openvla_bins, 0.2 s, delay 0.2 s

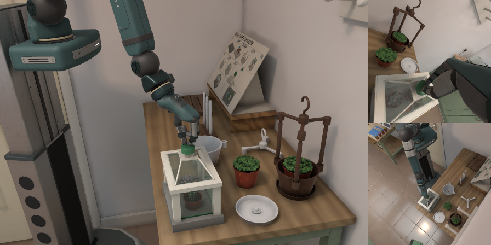R 9 52 887, 6 90 43, 79 22 -57, 0, tips 16 37 123, 17 53 124, 6 44 74. Base. Camera 652, -5 -90 -43

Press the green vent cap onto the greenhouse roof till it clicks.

128 131 129 129 128 129 2 128 128 128 128 127 128 128 128 127 128 128 128
